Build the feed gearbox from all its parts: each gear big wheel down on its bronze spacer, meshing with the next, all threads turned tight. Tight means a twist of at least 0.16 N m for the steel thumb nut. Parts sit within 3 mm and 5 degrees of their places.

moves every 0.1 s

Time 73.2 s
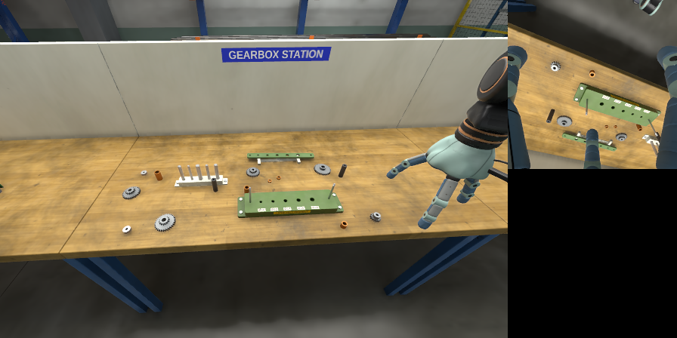C542 R598582320500600501400500505142t500418647i571541647m429541647e559509243

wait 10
B501501500
B504504501
B509509502
B513514503
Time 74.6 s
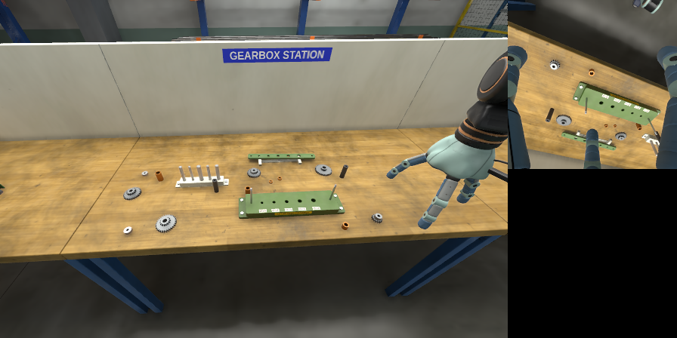C542 R598582320500600501400500505142t500418647i571541647m429541647e559509244

B517518504
B521522505
B524525506
B527528507
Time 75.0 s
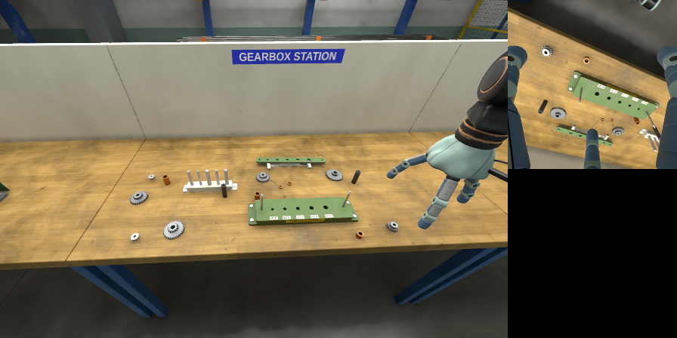C542 R598582320500600501400500505142t500418647i571541647m429541647e559509243

B530531508
B532533508
B534536508
B535537508
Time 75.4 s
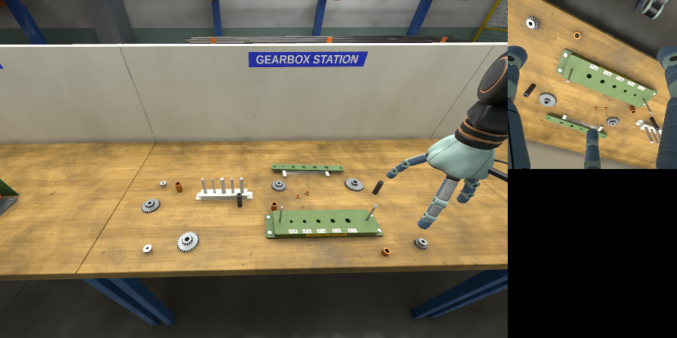C542 R598582320500600501400500505142t500418647i571541647m429541647e559509243

B537538509
B536538509
B536537509
B535536508
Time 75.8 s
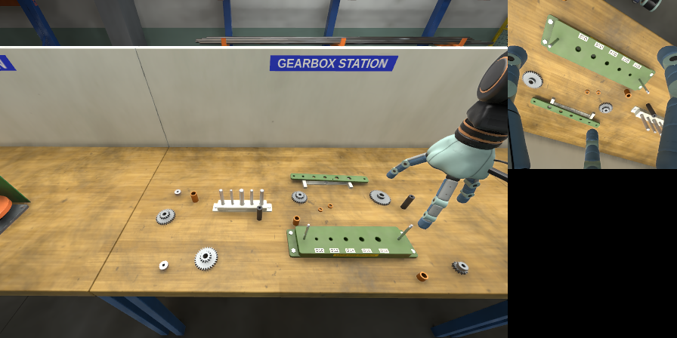C542 R598582320500600501400500505142t500418647i571541647m429541647e559509243

B534536508
B533535508
B531532508
B528529507
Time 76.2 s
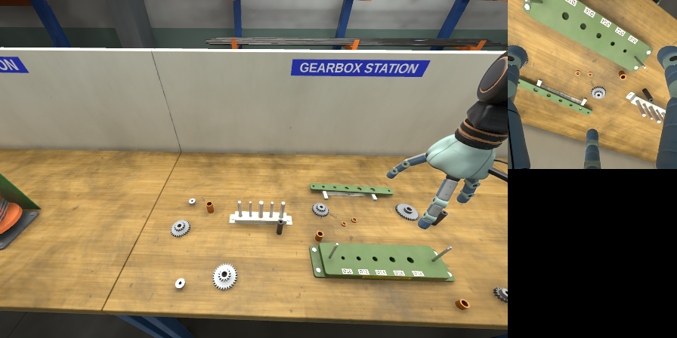C542 R598582320500600501400500505142t500418647i571541647m429541647e560509243

B525526506
B522523505
B518518504
B514514503
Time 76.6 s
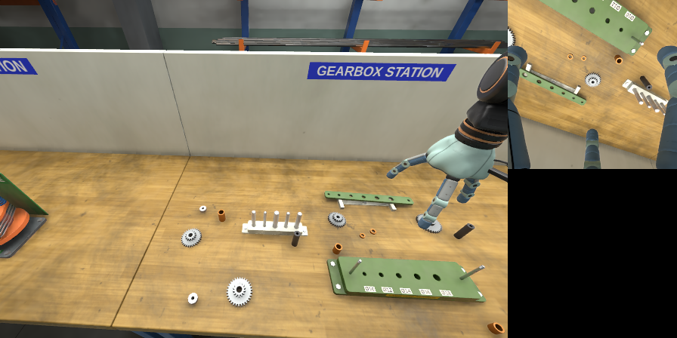C542 R598582320500600501400500505142t500418647i571541647m429541647e560509243

B510510502
B505506502
hold
hold
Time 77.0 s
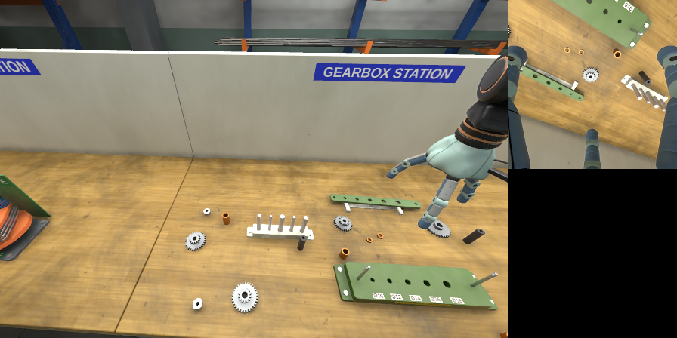C542 R598582320500600501400500505142t500418647i571541647m429541647e560509243

hold
hold
hold
hold
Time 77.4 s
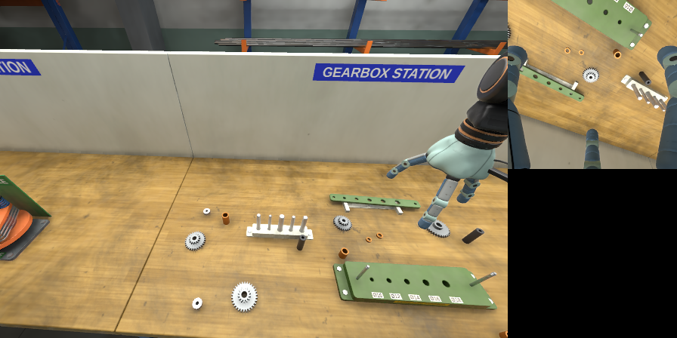C542 R598582320500600501400500505142t500418647i571541647m429541647e559509243

hold
R495503501500501500500t500503500i497498500m503498500
R487507503499502500500t500512500i490494500m510494500
R476512507499505500500i490494500m510494500
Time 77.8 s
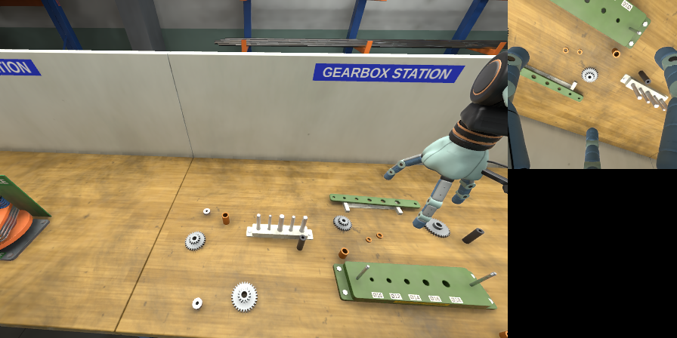C542 R596584321500600500400500507138t500423647i567538647m433538647e559509243

R466517509500507500500t500510499i491495499m509495499
R458521510500508500500t500507499i491495499m509495499
R454523511500509500500t500506500i490495500m510495500
R454524512500509500500t500505500i489494500m511494500
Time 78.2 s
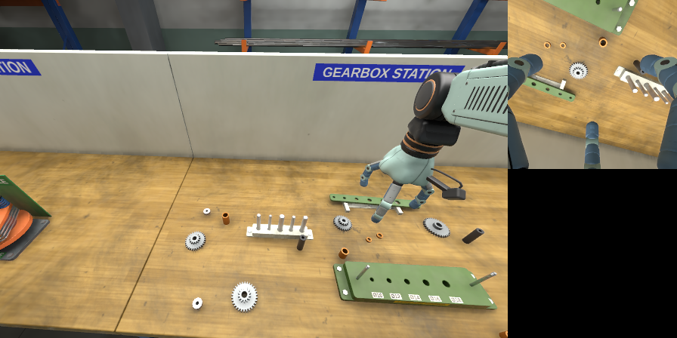C542 R579592325501600500402501519111t500435646i554531646m446531646e558509244

R454524512501509501500t500506500i489494500m511494500
R453524512501509501500t500507500i490494500m510494500
R452523513500509501500t500508500i490494499m510494499
R453524513500509501500t500509500i490494495m510494495
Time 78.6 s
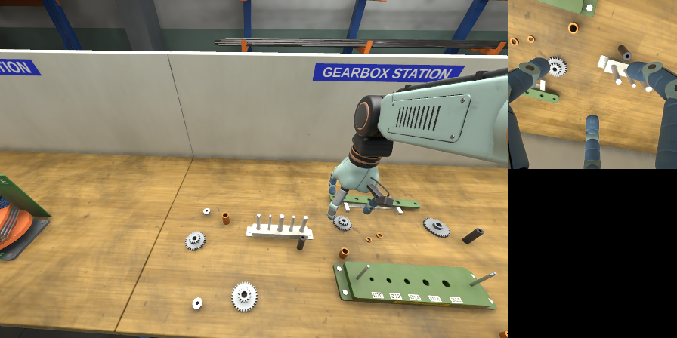C542 R561601330501600500405501530090t500441646i543525647m457525646e556510249

R454524512501509500500t500509500i490494491m510494491
R453524512501509500500t500509500i488493487m512493487
R453523512500509501500t500512496i490494491m510494491
R453524512500509501500t500512492i490494495m510494495
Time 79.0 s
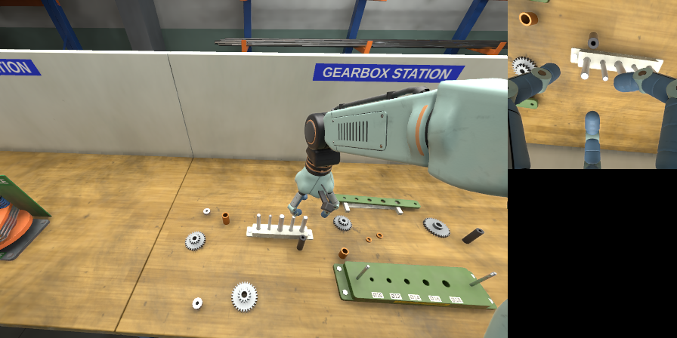C542 R538613335501600500410501545056t500455646i527516634m473516634e552514258

R454525512501509501500t500512489i491495498m509495498
R458525511501509501500t500512490i490494499m510494499
R464523510500507501500t500510494i495497500m505497500
R476518507500505501500t500507497i496497500m504498500
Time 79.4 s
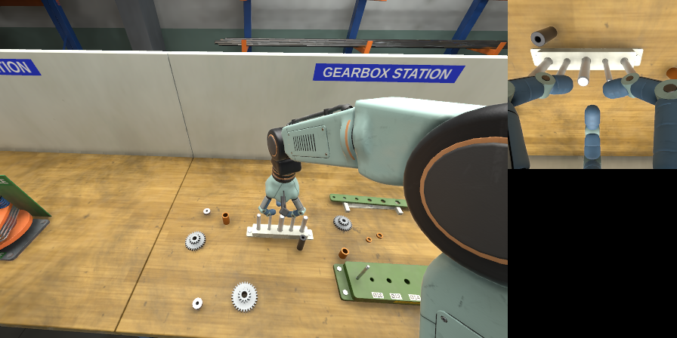C542 R519624340501600500417501555030t500471634i517510633m483510633e545520268

R487513504t500505499m502499500
Rt500505500i498499500
R499502500t500505500
Rt500507500
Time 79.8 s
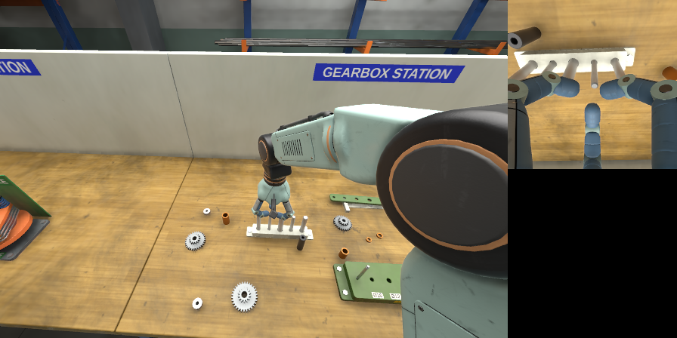C542 R516627341500600500418500557023t500477633i515509633m484509633e543521271

Rt500501499i499500499
R500501500t500504497i494496496m507496496
R499505501t500502499i497498498m503498498
R498510502500501500500t500507497i492495495m508495495
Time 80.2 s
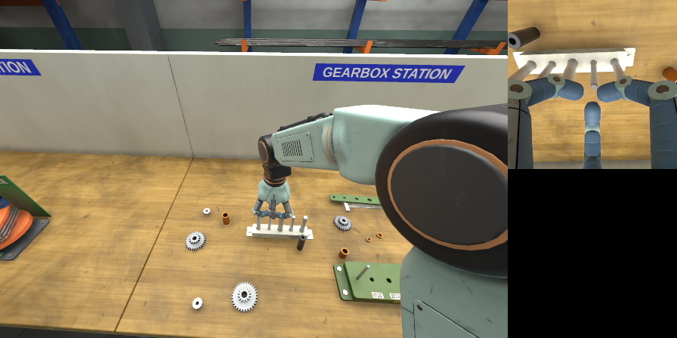C542 R515628341500600500418500557014t500482631i512507630m488507630e543522271

R498514501t500501502i503502502m497502502
R499516500
R500515500
R501513500
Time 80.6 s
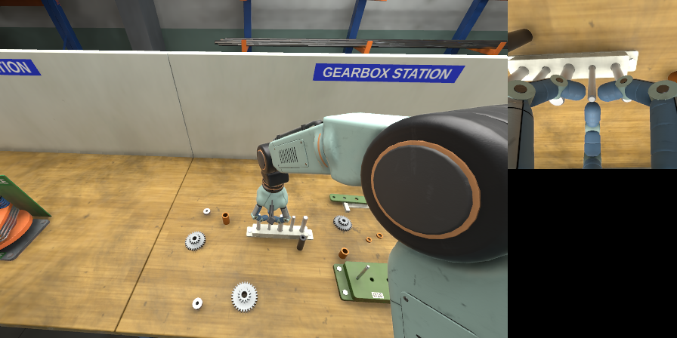C542 R515635341500600500419500558016t500483633i514508632m486508632e541524274

R500507500
R500502500
hold
hold
Rt500505500i496498501m504498501
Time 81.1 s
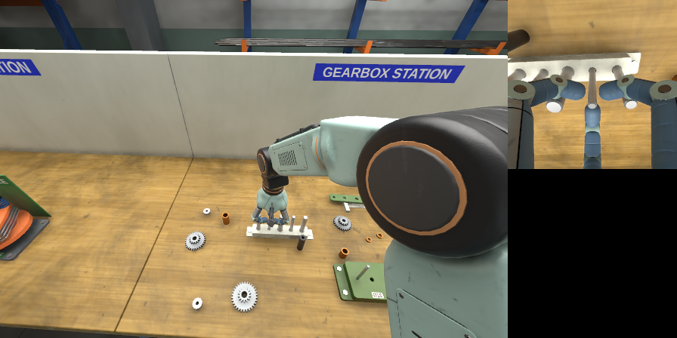C542 R515636341500600500419500558018t500483633i515508632m485509632e541524275

hold
Rt500505500i496498500m504497500
Rt500501499i498499498m502498498
Rt500503498i495497497m505497497
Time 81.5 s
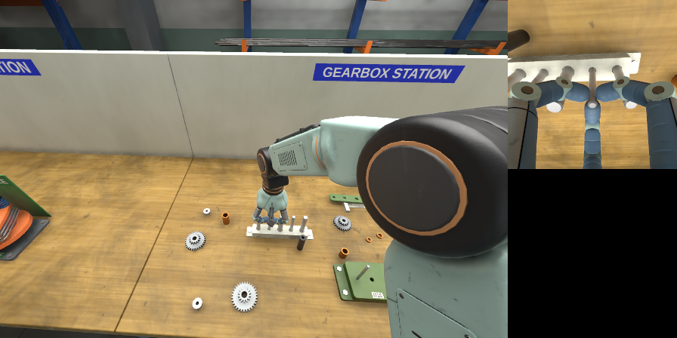C542 R515636341500600500419500558008t500488633i511506632m489506633e541524275

Rt500501499i498499499m502499499
Rt500503499i496498498m504498498
Rt500504498i495497497m506497496
R500497500i494497496
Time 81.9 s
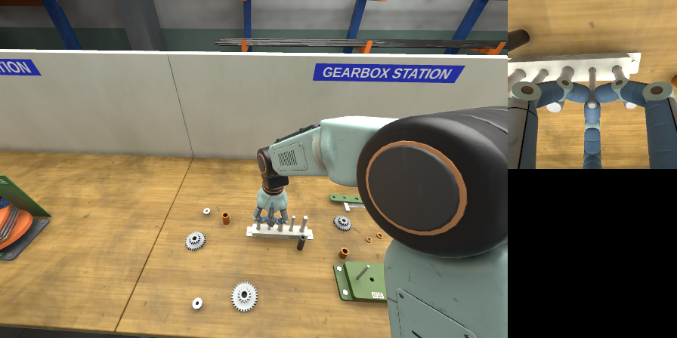C542 R515636341500600500419500558006t500489632i509505632m491505632e541524275

R500491500t500504497
R500482500i494497496m506496496
R500472500
R501463500t500504498i494496496
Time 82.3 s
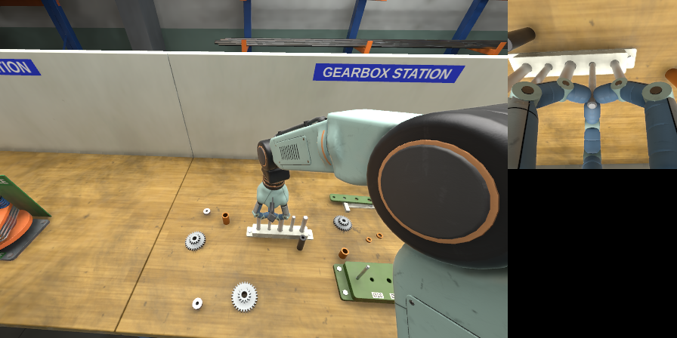C542 R515629341500600500419500558005t500489631i509505631m491505632e542522272

R503455498m507496496
R508453495t500505497m507496495
R516455490i493496495m508496494
R526460485500499500500
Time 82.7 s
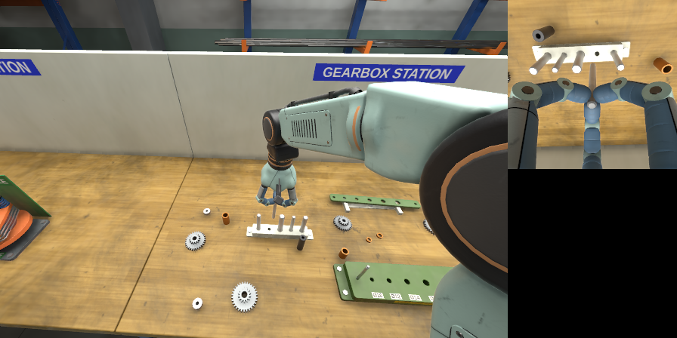C542 R519610339500600500418500558004t500489632i509505631m491505632e546516262

R534468480
R540478476
R542486475499499499500
R544491475
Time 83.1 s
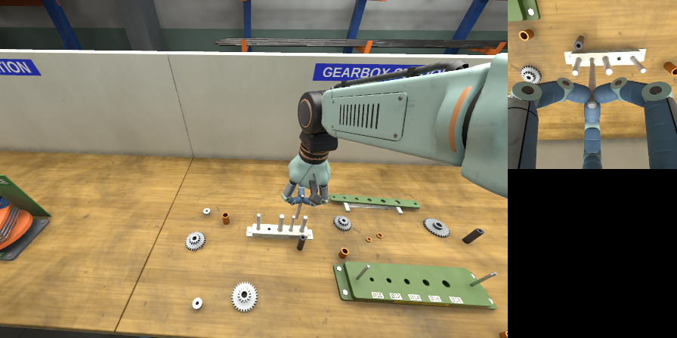C542 R533600331499600501418499557004t500489632i509505631m491505632e553510248

R545496474
R545499473
R545501474500499500500
R546502474
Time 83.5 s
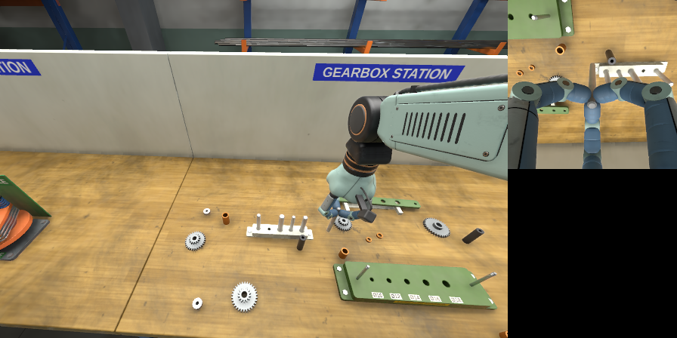C542 R555598318499600501417499556004t500489632i509505631m491505632e556507236

R545504474499499499500
R544509474499499499500
R544515475
R540523477500499499500
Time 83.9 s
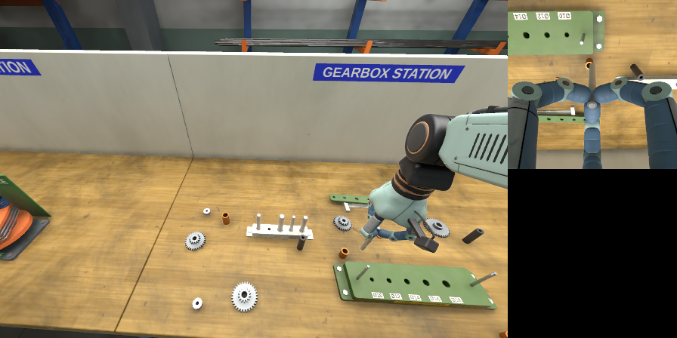C542 R574602307499600501417499555004t500489632i509505631m491505632e554506229

R534532481
R525538486
R516541491
R508535496
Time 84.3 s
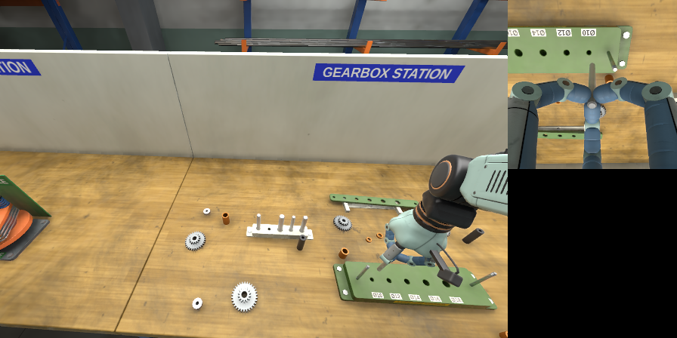C542 R586617301499600500416499554004t500489632i509505631m491505632e555507234

R503524499
R501513500
R500505500
hold
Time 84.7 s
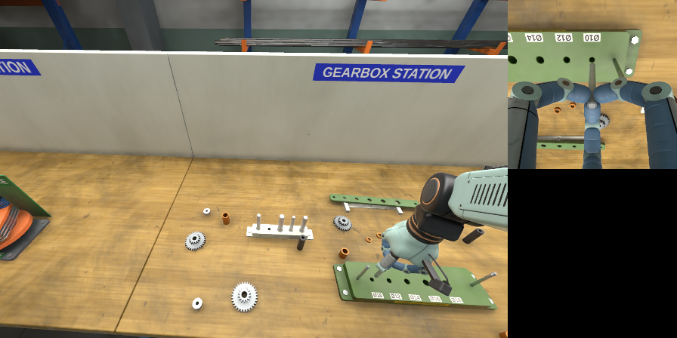C542 R587624300500600500416500554004t500489632i509505631m491505632e557508238

hold
R500506500
R501512500
R501514501
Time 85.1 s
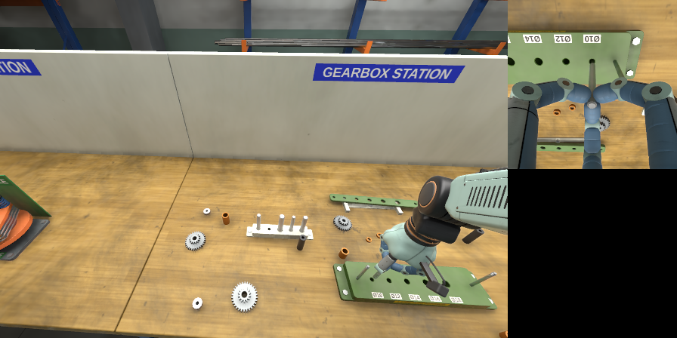C542 R587626300500600500416500554004t500489632i509505631m491505632e558508240

R501514501
R500515500
R500514500
R500513500
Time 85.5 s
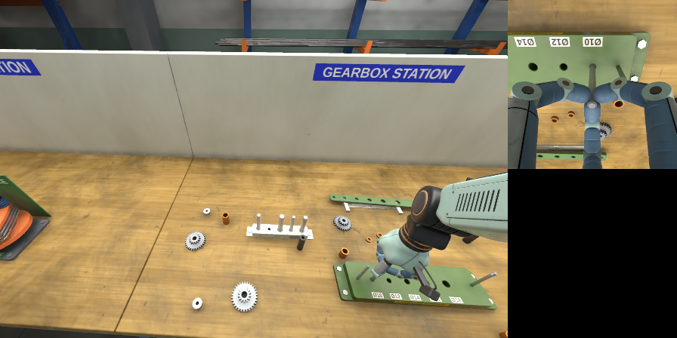C542 R587633301500600500416500554004t500489632i509505631m491505632e560509245

R500510500
R500505500
hold
hold
